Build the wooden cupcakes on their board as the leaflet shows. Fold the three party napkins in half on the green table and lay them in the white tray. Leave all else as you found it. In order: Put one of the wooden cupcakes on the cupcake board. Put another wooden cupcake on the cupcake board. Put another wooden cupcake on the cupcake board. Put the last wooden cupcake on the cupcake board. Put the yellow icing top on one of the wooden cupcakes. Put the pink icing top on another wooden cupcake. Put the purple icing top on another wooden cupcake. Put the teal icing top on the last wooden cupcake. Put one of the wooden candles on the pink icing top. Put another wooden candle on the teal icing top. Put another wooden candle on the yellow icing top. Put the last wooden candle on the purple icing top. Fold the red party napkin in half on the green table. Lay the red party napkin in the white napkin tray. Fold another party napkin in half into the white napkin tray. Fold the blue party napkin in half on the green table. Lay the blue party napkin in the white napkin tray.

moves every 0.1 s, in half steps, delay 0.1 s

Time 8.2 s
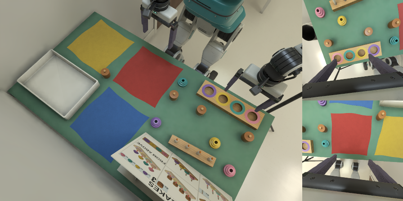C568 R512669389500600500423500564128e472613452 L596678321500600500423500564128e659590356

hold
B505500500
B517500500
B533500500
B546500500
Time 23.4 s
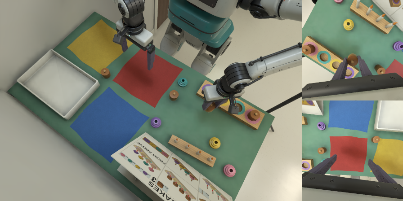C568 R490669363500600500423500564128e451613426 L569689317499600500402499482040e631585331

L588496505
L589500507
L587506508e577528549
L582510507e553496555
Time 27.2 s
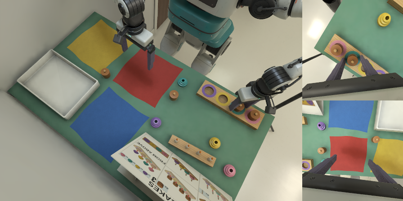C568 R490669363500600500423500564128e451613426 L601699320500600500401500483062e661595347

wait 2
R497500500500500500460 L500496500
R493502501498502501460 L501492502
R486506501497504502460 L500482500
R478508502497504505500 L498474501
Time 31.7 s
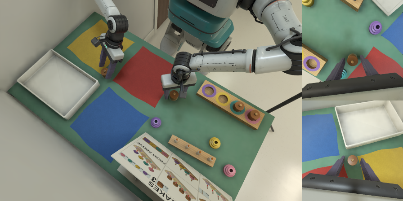C568 R449698364463590479450500586064e440626444 L531701334500600500402500482062e596599320

hold
R500502500
R500500500500500500492 L500500500500500500492
hold
hold
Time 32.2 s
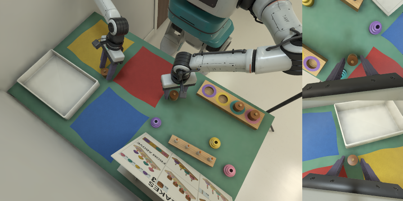C568 R449700364463590479450500586064e440627444 L531701334500600500402500482062e596599320

hold
R500500500500500500492 L500500500500500500492
hold
R500500500500500500492 L500500500500500500492
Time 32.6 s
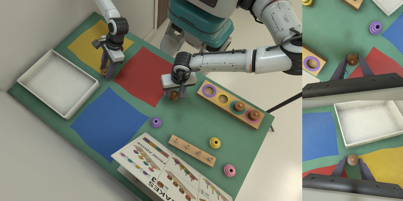C568 R449700364463590479450500586048e440627444 L531701334500600500402500482047e596599320

hold
R500500500500500500492 L500500500500500500492
hold
R500500500500500500492 L500500500500500500492
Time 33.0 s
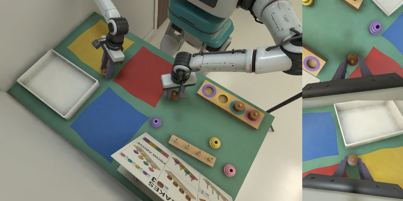C568 R449700364463590479450500586040e440627444 L531701334500600500402500482040e596599320

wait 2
R500496500 L500496500
R500490500 L500488500
R500482500 L502476499
R501474502 L504466499
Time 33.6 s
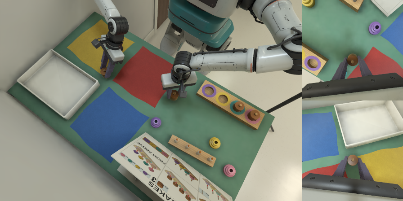C568 R449699364463590479450500586040e440627444 L531699334500600500402500482040e597599320

R503464500500498500500 L513458500
R507456499500492500500 L527454499
R519456498500484500500 L548464496
R531458494500474500500 L568480495e574502501
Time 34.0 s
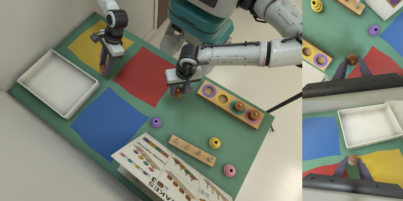C568 R450690364464590477446500584040e440623445 L535690334499600500402499482040e602595321

R545472490501470502500 L576492494
R557486486500468500500 L578496492e579500510
R562494482500468500500 L579498494e576494517
R562496482500468500500 L579498494
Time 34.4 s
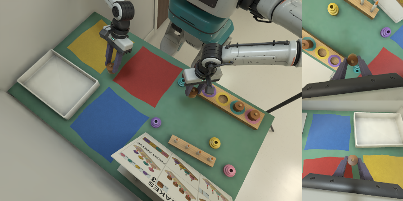C568 R461685361470590469428500570040e440620445 L552688333499600500402499482040e620595322

R563498484500468500500 L579498494
R563498484500470500500 L579500494
R562500482500470497500 L579502494500500497500
R560500483502470499500 L578506495
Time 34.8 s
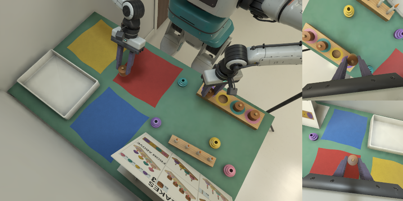C568 R475685357478590463414499551040e442620441 L569688332499600500402499482040e640600327

R555500485500472500500 L569508497
R549498487500476500500 L560510496
R538500490499480498500 L546514494
R531500491499484498500 L533518497
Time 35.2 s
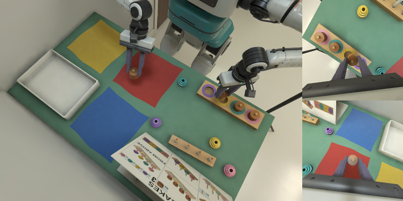C568 R486684354486591460405499532040e444620436 L583690331499600500402499482040e657614335

R521500494500490500500 L519516498
R510498497500494500500 L509512498
R504498499 L504506499
hold
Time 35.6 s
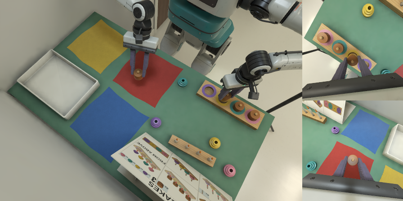C568 R490684353489590459403500526040e445620434 L587693330500600500402500482040e661621338

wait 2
L499502498
L499508498
L502510499
L500510500
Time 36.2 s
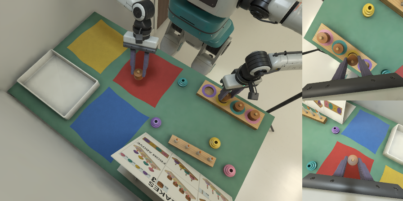C568 R490684353489590459403500526040e445620434 L587694330500600500402500482040e661621338

L500508500
L500508500
L500510500
L500510500
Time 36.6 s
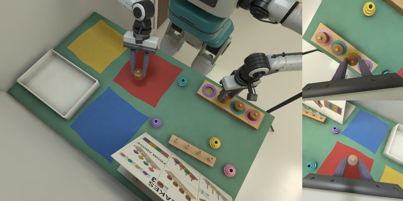C568 R490684353489590459403500526040e445620434 L587696330500600500402500482040e661621338

L500508500
L500508500
L500508500
L500508500
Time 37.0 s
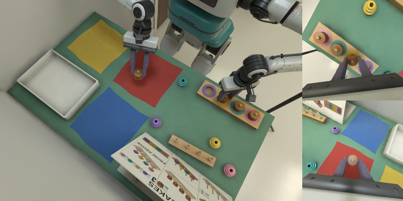C568 R490684353489590459403500526040e445620434 L587698330500600500402500482040e661621338

L500508500
L500500500
hold
hold
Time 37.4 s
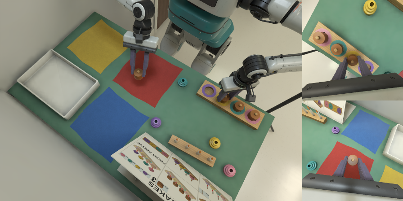C568 R490684353489590459403500526040e445620434 L587698330500600500402500482040e661622338

hold
hold
hold
L500500500500500500528
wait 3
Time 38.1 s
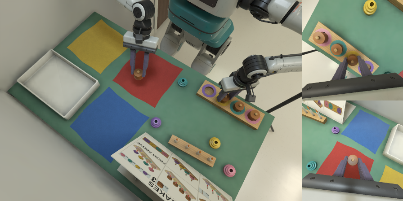C568 R490684353489590459403500526040e445620434 L587698330500600500402500482040e661621338

hold
hold
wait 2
L500490500
L500480500
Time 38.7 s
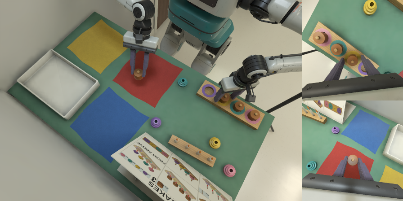C568 R490684353489590459403500526040e445620434 L587698330500600500402500482068e661621338

L500464500
L499450498
L499444498
L498448497
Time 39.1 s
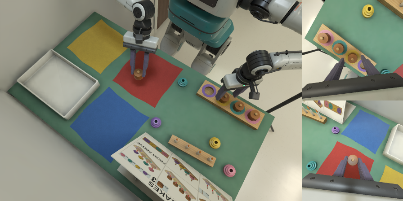C568 R490684353489590459403500526040e445620434 L587692330500600500402500482068e661621338

L498460497
L498474497
L499488498
hold
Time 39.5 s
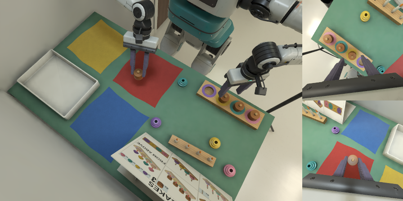C568 R490684353489590459403500526040e445620434 L586682329500600500402500482068e661619338

hold
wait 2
L500500497501498502500
L501500494
L503502490501498502500
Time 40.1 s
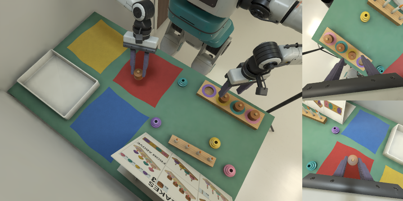C568 R490684353489590459403500526040e445620434 L586681329499600501402500481068e661619338

L503502488500496503500
L502502486500494503500
L502502483502494503500
L502504480502494503500
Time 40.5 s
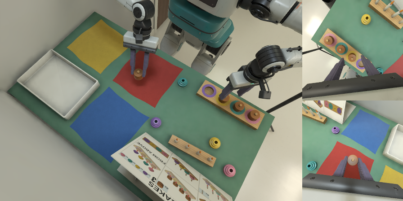C568 R490684353489590459403500526040e445620434 L587682326498600501402498478068e662621339

L502506480502494503500
L501506479504492505500
L500506477504492505500
L499508476504494505500
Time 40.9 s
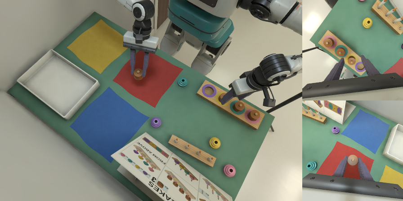C568 R490684353489590459403500526040e445620434 L587683322494600504404495473068e663623340

L497510474505494506500e503508500
L496512475505494506500e503504500
L493514475505496506500e498492497
L490514475502498506500
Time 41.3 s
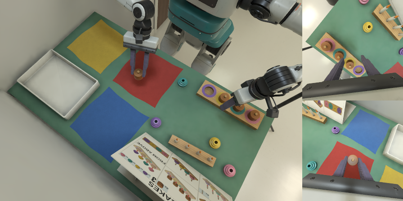C568 R490684353489590459403500526040e445620434 L587685316490599507405492468068e663624340

L487514474504498505500
L483514475504498505500e483436491
L482514476504500505500
L482512471502500506500
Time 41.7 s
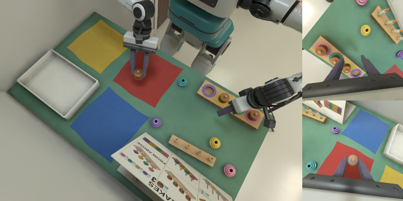C568 R490684353489590459403500526040e445620434 L584688312486599510406490468068e660618338

L481514472502502503500
L477514474501504502500
L476510476501506502500
L477508474500506500500
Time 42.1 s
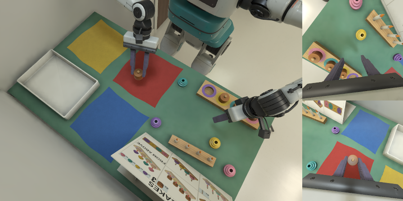C568 R490684353489590459403500526040e445620434 L579691305484598512405489469068e653605334

L479506470499506498500
L479502470498506497500
L482500471495506497500
L487498470495506497500
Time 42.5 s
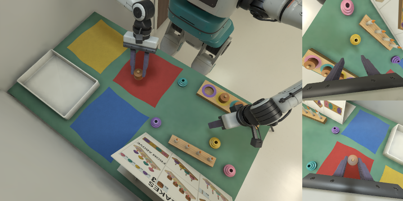C568 R490684353489590459403500526040e445620434 L574692299487598512404490474068e643600329

L488494469494506495500
L491492469495506494500
L494492469495504494500
L497490470492504493500
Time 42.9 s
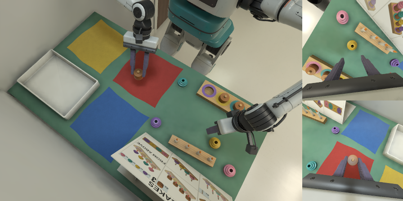C568 R490684353489590459403500526040e445620434 L572691293491599510403493478068e636597326

L499488470492504493500
L501486472492502493500
L502488476494502495500
L503488478494502495500
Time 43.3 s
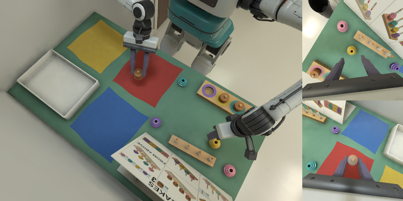C568 R490684353489590459403500526040e445620434 L572689286496600505402497481068e631595325

L502488480495500497500
L503490485496500495500
L501494489498500497500
L501496494
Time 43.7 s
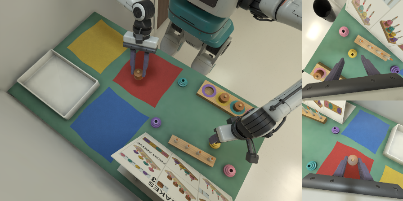C568 R490684353489590459403500526040e445620434 L572686282499600501402500482068e628593325

L500498497
hold
hold
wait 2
R504500499500498500500
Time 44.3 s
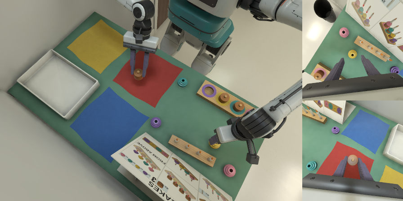C568 R490684353489590459403500526040e445620434 L572686281500600500402500482068e628593325

R512500499500496500500
R522500496500492500500
R532498495500488500500
R542498492500482500500
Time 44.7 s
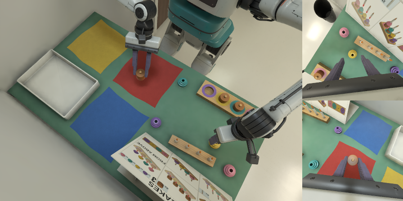C568 R494684353491590458402500521040e445620433 L572686281500600500402500482068e628593325

R554498491500478500500
R564498491500474500500
R573498489500470500500
R581500487500468500500
